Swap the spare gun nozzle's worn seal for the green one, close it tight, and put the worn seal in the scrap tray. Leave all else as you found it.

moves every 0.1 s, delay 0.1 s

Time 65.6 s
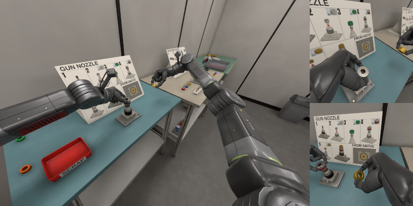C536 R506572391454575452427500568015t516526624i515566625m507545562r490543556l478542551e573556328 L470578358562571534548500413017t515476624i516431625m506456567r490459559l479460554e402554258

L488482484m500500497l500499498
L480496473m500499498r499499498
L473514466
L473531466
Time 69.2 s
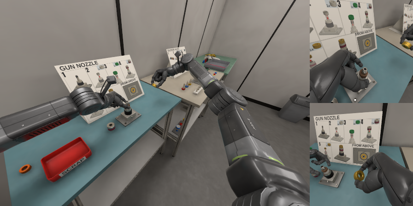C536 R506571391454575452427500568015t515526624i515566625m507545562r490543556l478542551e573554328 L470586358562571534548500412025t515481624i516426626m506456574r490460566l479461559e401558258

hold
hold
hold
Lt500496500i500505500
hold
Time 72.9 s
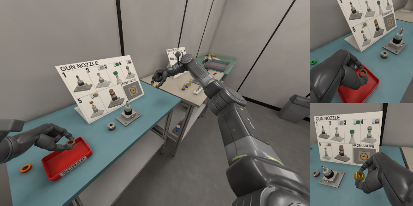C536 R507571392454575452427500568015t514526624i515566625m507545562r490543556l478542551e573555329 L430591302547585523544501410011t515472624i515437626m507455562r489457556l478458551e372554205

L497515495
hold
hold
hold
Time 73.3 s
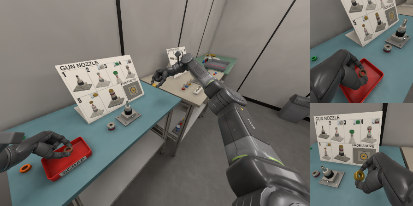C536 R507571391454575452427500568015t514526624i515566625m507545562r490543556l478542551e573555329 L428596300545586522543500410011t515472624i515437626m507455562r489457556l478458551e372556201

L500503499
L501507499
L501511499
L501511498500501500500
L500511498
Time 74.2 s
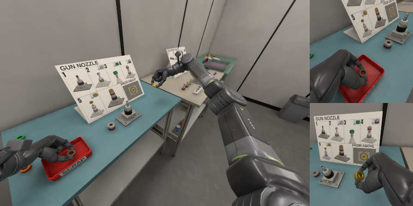C536 R507571391454575452427500568015t514526624i515566625m507545562r490543556l478542551e573555329 L429603300545587521542500409011t515472624i515437626m507455562r489457556l478458551e372559202

L500504499
L500504499
L500503499
hold
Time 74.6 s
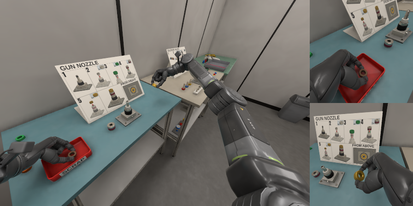C536 R507571391454575452427500568015t514526624i515566625m507545562r490543556l478542551e573555329 L429605300545587521542500409011t515472624i515437626m507455562r489457556l478458551e372560202

hold
hold
Lt500492498i501509497
Lt500497499i500503499
Lt500501500i500499500
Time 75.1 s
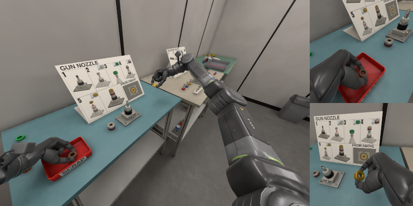C536 R507571391454575452427500568015t514526624i515566625m507545562r490543556l478542551e573555329 L429605300545587521542500409012t515473624i515437625m507455562r489457556l478458551e372560202

L500498499t500501500i500498500
L500490499500499500500t500502500i500498500
L500481498501497500500t500502500i500498500
L499470498502492499500t500505500i500493500m500501502r500501501l500501501e501487501
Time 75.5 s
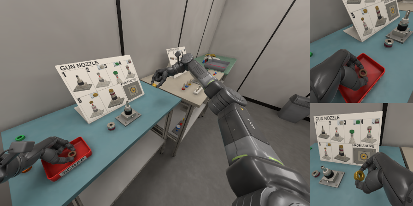C536 R507571391454575452427500568015t514526624i515566625m507545562r490543556l478542551e573555329 L429603300545587521543500410015t515475624i515435625m507455562r489457556l478458551e372560202

L496466498503486499500t500503500i500496500m500501506r500501502
Rt503515496 L487470499504482498500t500507500i500492500r500502506l501502505
L476480499504480497500t500504500m499500506r500501504l501501504
L464490501504480497500m499500506r500502507l501501506
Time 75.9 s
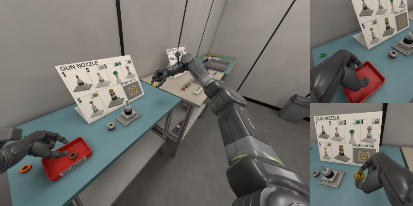C536 R507571392454574452427500568015t514526624i515566625m507545562r490543556l478542551e573555329 L425592300542585533559503419023t515480624i515428626m507456568r490459559l478460554e372556201

L458496501504480498500m500500505r500501505
L454500502504480498500m500500504l500501504
L454500502504479498500r500500502l500500502
L456500502504480497500e500501491
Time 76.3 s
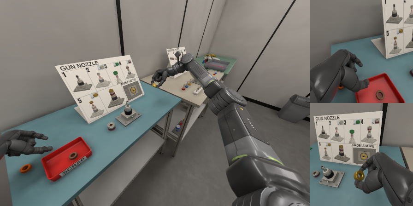C536 R507571392454575452427500568015t515526624i515566625m507545562r490543556l478542551e573555329 L409591302534581548578504438026t515482624i515425626m506456574r490460565l478461559e372557196

L456500502504479497500
L456500503504479498500
L457500503504480498500
L456500503504480498500
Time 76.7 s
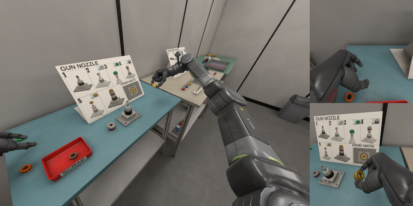C536 R507572392454575452427500568015t515526624i515566625m507545562r490543556l478542551e573555329 L391591304522577559592503462026t515482624i515425626m506456574r490460566l478461559e372558193

L455500503504479498500
L456501503504479498500
L458503504504480498500e500501511
L465512507504484498500
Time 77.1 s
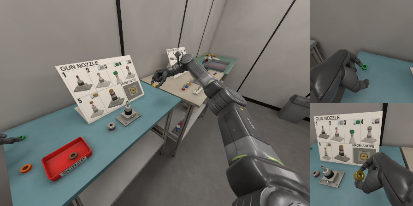C536 R507572392454575452427500568015t515526624i515566625m507545562r490543556l478542551e573555329 L374592306507574567599501488026t515482624i515425626m506456574r490460566l478461559e372560194

L474519510503489499500
L486524509501494499500
L494519507501497500500
L500511503
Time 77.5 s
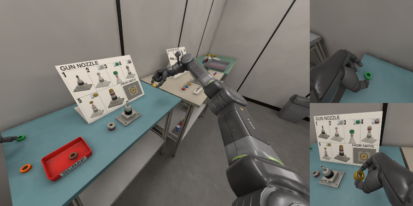C536 R507571392454575452427500568015t515526624i515566625m507545562r490543556l478542551e573555329 L364599309499572570600500502026t515482624i515425626m506456574r490460566l478461559e372562199

L501504500
hold
hold
L499502502i500501500
L499506506t500499500
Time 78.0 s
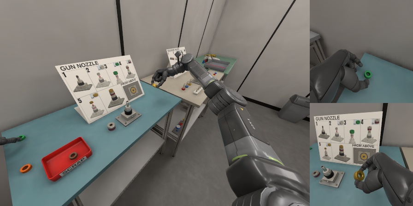C536 R507571392454575452427500568015t515526624i515566625m507545562r490543556l478542551e574555329 L364601310498571570600500502026t515482624i515425626m506456574r490460566l478461559e372564200

L499509508
L499510508
L500508506
Rt501514497 L500505504
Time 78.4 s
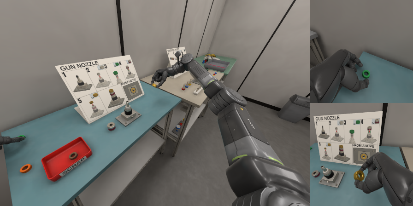C536 R507571392454575452427500568015t515526624i515566625m507545562r490543556l478542551e573555329 L364604313498571570600500502025t515481624i515425626m506456574r490460566l478461559e372565203

L500503503
L500503503
L500503502
L500503502
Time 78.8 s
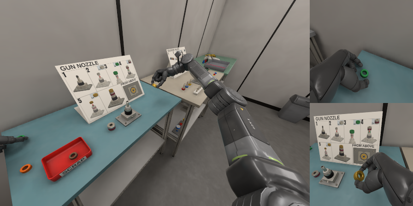C536 R507571391454575452427500568015t514525624i515565625m507545562r490543556l478542551e573555329 L364606315498571570600500502025t515481624i515425626m506456574r490460566l478461559e373566205

hold
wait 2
Lt500498500i500503500
Lt500496500i500506500
hold
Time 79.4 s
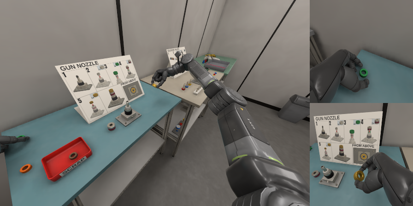C536 R507571391454575452427500568015t514525624i515565625m507545562r490543556l478542551e574555329 L364607315498571570600500502025t515481624i515426626m506456574r490460566l478461559e373567205

Lt500496500i500506500
Lt500497500i500506500
Lt500497500i500506500
Lt500497500i500506500
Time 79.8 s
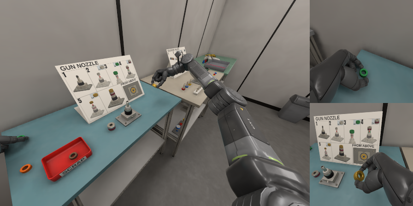C536 R507571391454575452427500568015t514525624i515565625m507545562r490543556l478542551e574555329 L364607315498571570600500502017t515476624i515433626m506456574r490460566l478461559e373567205

Lt500496500i500506500
Lt500499500i500502499
Lt500495499i501507498m500500499
Lt501488497i502513496m500500497r500500497l501500498
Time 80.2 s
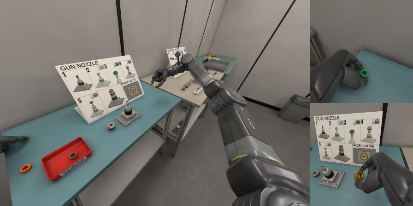C536 R507571391454575452427500568015t514525624i515565625m507545562r490543556l478542551e573555329 L364607315498571570600500502013t515475624i515437626m506456574r490460566l478461559e373567205

Lt501482495i503517494
L500497499m500500497l501500497
L500490499t501482495i502516494m500500497r500500497e499492500
L500481499500502500500m500500497l501500498
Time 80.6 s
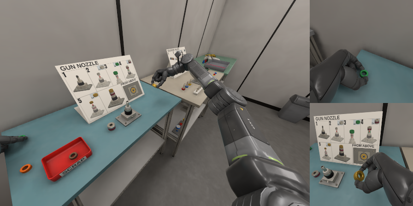C536 R507571391454575452427500568015t514525624i515565625m507545562r490543556l478542551e573555329 L364607315498571570600500502009t515473624i516441625m506456571r490460563l479461557e373567205

L501468500500505500500m500500497r500500497l501500498
L504459501500508500500m500500497r500500497l500500498
L517456506500510500500
L532463512500512500500m500500497r500499497l500500498
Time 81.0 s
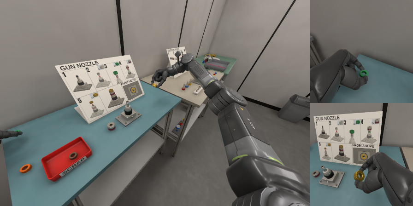C536 R507571391454575452427500568015t514525624i515565625m507545562r490543556l478542551e574555328 L364597316502571570600500497008t515471624i516441625m506456568r490460560l479460555e372562204

L545472518500513500500e502488518
L550480520500512500500e504490524
L552483521500512500500m500499497r500499499l500499498e505491527
L553484520500511500500e506493528
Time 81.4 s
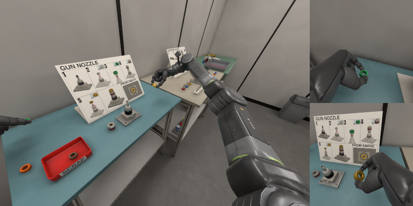C536 R507571391454575452427500568015t514525624i515565625m507545562r490543556l478542551e574555329 L379585322513571569598500481008t515471624i516441625m506456565r490459558l479460553e373557209

L552484520500511500500e508494531
L553483521500512500500r500499499l500499499e509493531
L552484521500512500500e511492532
L552485520500512500500e512492531
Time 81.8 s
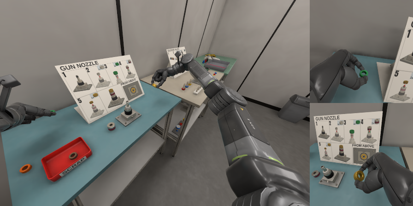C536 R507571391454575452427500568015t514525624i515565625m507545562r490543556l478542551e573555329 L400580330523572566594500466008t515471624i516441625m506455562r490459557l478459551e376555220

L552484520501511500500r499499499l500499500e515492533
L553485520501511500500e517493534
L553487521500512500500e519493534
L552489521500512499500e521495534
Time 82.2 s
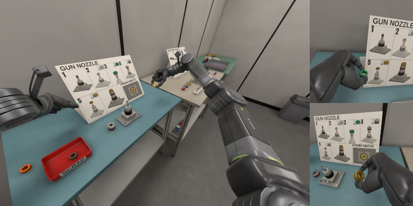C536 R507571391454575452427500568015t514525624i515565625m507545562r490543556l478542551e573555328 L421574338533571562588501452008t515471624i516441625m506455562r490457556l478458551e381551233

L553491521500512499500e523495534
L553494521501511500500e525495533
L553497521501511500500
L553501521501511500500
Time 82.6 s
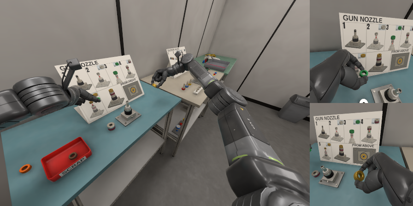C536 R507571391454575452427500568015t514525624i515565625m507545562r490543556l478542551e573555328 L442571347542572555580500439008t515471624i516441625m506455562r489457556l478458551e390549245

L548504518500510500500
L542505516500507500500e526502525
L534504513500504500500e524500521
L530506511e522502518
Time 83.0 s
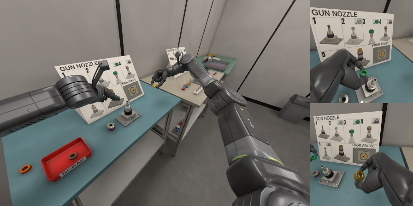C536 R506572391454574452427500568015t514525624i515565625m507545562r490543556l478542551e573555328 L460573354549572550571500430008t515471624i516441625m506455562r489457556l478458551e400550256

L520508506e516505513
L511511502501500499500e508508507
L503508500
hold
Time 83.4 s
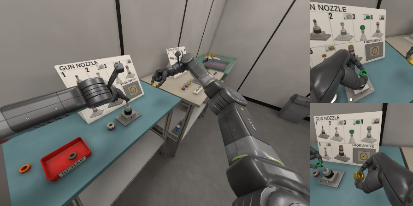C536 R506571391454574452427500568015t514525624i515565625m507545562r490543556l478542551e573554328 L469576357550572549570500428008t515471624i516441625m506455562r489457556l478458551e406551261

hold
hold
hold
L499501499
Rt501515496 L497502500
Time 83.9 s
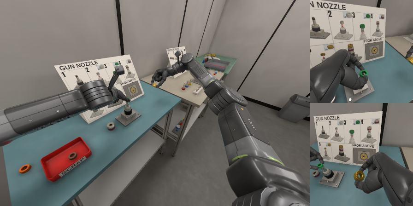C536 R507571391454575452427500568015t514525624i515565625m507545562r490543556l478542551e573554328 L470577358550571549570500428008t515471624i516441625m506455562r489457556l478458551e406552261

L497503500
L498502499t502484495i503514495
L499501499500504501500
L499500499500508501500
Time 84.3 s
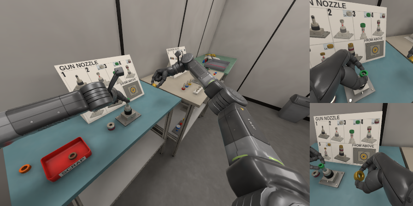C536 R507571391454574452427500568015t514526624i515566625m507545562r490543556l478542551e573554328 L469579358551571549570500428008t516471624i516441625m506455562r489457556l478458551e406553261

L498500500500511500500
L498500500500512499500
L499501500500512500500
L499501500500511500500
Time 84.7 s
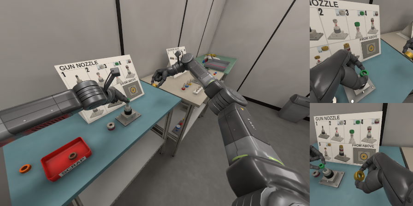C536 R506571391454575452427500568015t514526624i515566625m507545562r490543556l478542551e573554328 L469579358557571541558500419008t516471623i517441625m506455562r489457556l478458551e404554260

L499501500500511500500e497500497
L499501500500511500500
L499501500501512500500
L499502500501511500500
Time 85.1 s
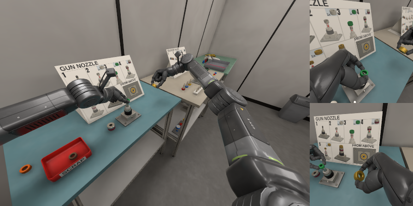C536 R506572391454574452427500568015t514526624i515566625m507545562r490543556l478542551e573555328 L469580359562571532546500411008t517470623i517441625m506455562r489457556l478458551e402554259

L499503500500507500500
hold
L500499499500500500500
Lt498485496
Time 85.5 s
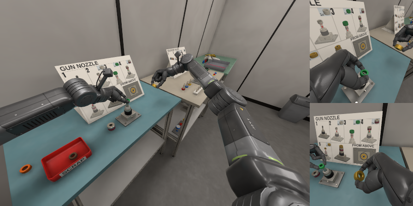C536 R506572391454575452427500568015t514526624i515566625m507545562r490543556l478542551e573555328 L469580359565571527538500408008t518471624i517441625m506455562r489457556l478458551e401555258

hold
hold
Rt503515496
hold
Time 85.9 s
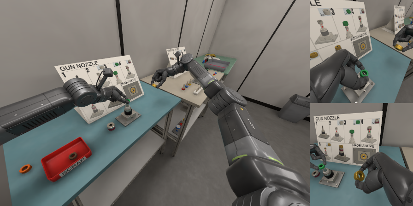C536 R506572391454574452427500568015t514526624i515566625m507545562r490543556l478542551e573555328 L469580359565571527538500408011t517473624i517440625m506455562r489457556l478458551e401555258

hold
L500501499500501500500
L500503499
L500505499
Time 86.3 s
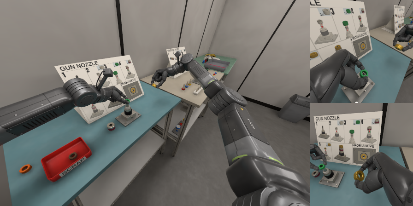C536 R506572391454575452427500568015t515526624i515566625m507545562r490543556l478542551e573555328 L469580359565571527538500407011t516474624i517440625m506455562r489457556l478458551e401555258

L500506498
L500507498
L501506499t502481495i501515495
L501505499
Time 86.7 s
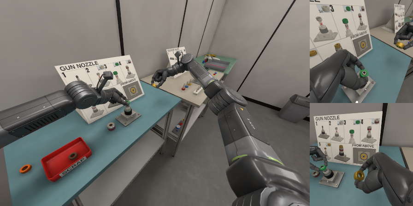C536 R507572391454575452427500568015t515526624i515566625m507545562r490543556l478542551e573555328 L469583359565571527538500407012t515473624i517439625m506455562r489457556l478458551e401557258

L500506499
L500506499
L500505499
L500505499
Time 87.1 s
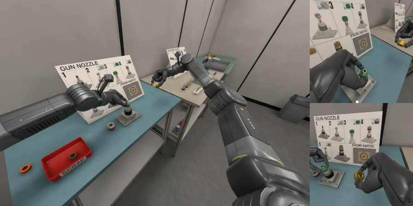C536 R507572391454575452427500568015t515526624i515566625m507545562r490543556l478542551e573555328 L469585359565571527538500407011t516473624i516439626m506455562r489457556l478458551e401558258

L500506499
L500504499
hold
hold
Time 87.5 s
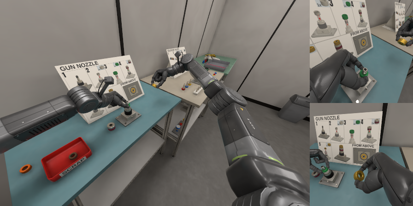C536 R506572391454575452427500568015t515526624i515566625m507545562r490543556l478542551e573555328 L469587359565571527538500407011t516473624i516439626m506455562r489457556l478458551e401560258

L500499499
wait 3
L500500499t501487496i501512496
Lt500496499i500504499
Lt500501500i500499500
L499499499
L494494496t500501500i500499500
L488487493t500501500i500498500
L479482486500499500500t500505500i500493500m500500501r500500501l500500501
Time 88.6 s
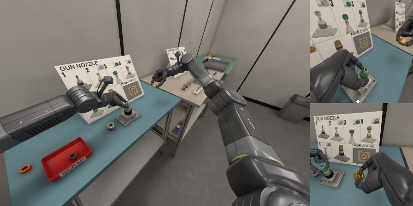C536 R506572391454574451427500568015t515526624i515566625m507545562r490543556l478542551e573555328 L468586358565571527538500407015t516475625i515437626m506455562r489457556l478458551e401560258

L474482479500498500500t500510500i500487500m500501505r500501504l501502503
L469493468500496500500t500513500i500484500m500501504l501502505e472497471
L467505459500495500500t499509500m500502507r500502507l501503505e468502463
L467515453500495500500t499503500m500501507r500500504l501501504
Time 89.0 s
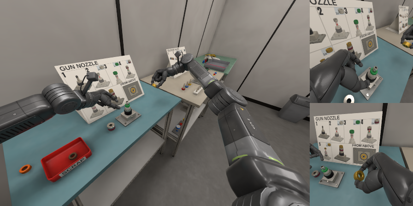C536 R506571391454574452427500568015t515526624i515566625m507545562r490543556l478542551e573555328 L458582349564571529541500409032t516486625i515423626m506456566r490458559l478460554e393557250

L470519455500495499500m500500506r500499503l501501504
Rt501515496 L479526465499496499500m500499504r500500502l501500502
L488531478499497500500r500500502l500500502
L497529490i500501500m500500501
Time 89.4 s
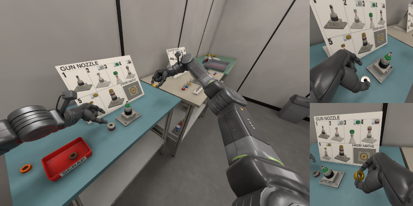C536 R507571392454575452427500568015t514526624i515566625m507545562r490543556l478542551e573555329 L447590335562571533547500412034t515487625i515419626m506456573r490459564l479461558e382562235

L501523497r500501501e500511498
L501512499
L501504499r500501501
hold
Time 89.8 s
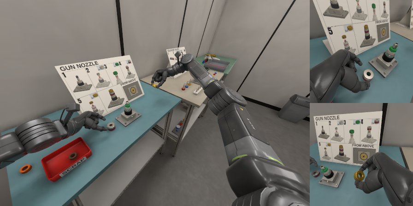C536 R507572391454574451427500568015t514526624i515566625m507545562r490543556l478542551e573555328 L447598334562571533548500412034t515487625i515420626m506456574r490460565l478461559e381567232

hold
L501502500t500499500
L503504501
L506507502
L507508502
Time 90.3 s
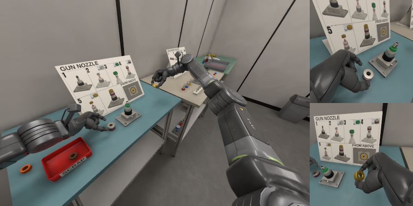C536 R507572392454575452427500568015t514526624i515566625m507545562r490543556l478542551e573555329 L448599334562571533548500412033t515486625i515420626m506456574r490460566l478461559e382568233

L507509503
L506508502
L505506501
L503504501
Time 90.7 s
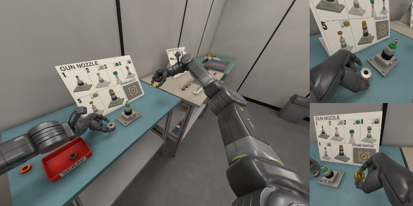C536 R507572391454575452427500568015t514526624i515566625m507545562r490543556l478542551e573555328 L451603335562571533548500412033t515486625i515420626m506456574r490460566l478461559e383570235

L502502501
L502502500
L502502500
L502502500
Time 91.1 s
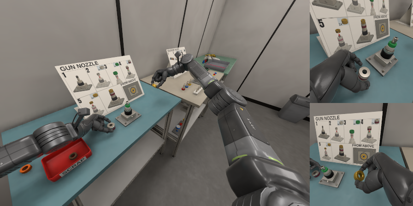C536 R507572391454575452427500568015t514526624i515566625m507545562r490543556l478542551e573555328 L452605336562571533548500412033t515486625i515420626m506456574r490460566l478461559e384572236

L502501500
hold
hold
hold
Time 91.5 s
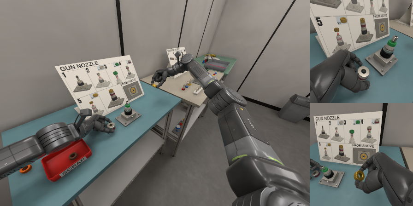C536 R507572391454574452427500568015t514526624i515566625m507545562r490543556l478542551e573555328 L452606337562571533548500412033t515486625i515420626m506456574r490460566l478461559e385573237

Lt500495500i500505500
hold
Li500505500
Lt500496500i500506500
Lt500496500i500507500
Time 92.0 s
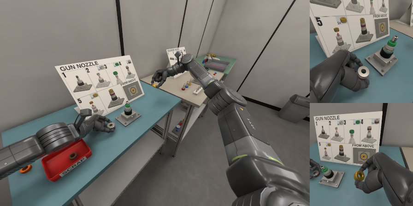C536 R507572391454574452427500568015t514526624i515566625m507545562r490543556l478542551e573555328 L452606337562571533548500412026t515481625i515425626m506456574r490460566l478461559e385573237

Lt500496500i500507500
Lt500495500i500507500
Lt500498499i500502499
Lt500494499i500507498
Lt500489497i501512496m500500497r500500497l501500498
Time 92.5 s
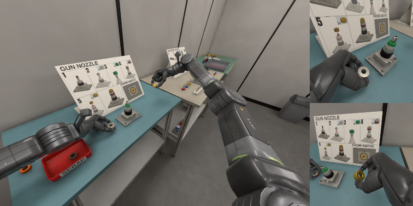C536 R507572391454574452427500568015t514526624i515566625m507545562r490543556l478542551e573555328 L452606337562571533548500412020t515478625i515431626m506456574r490460566l478461559e385573237

Lt501485497i502516496
Lm500500497l501499497
L500494498m500500497r500500497l501499497
L500487498t501485497m500500497
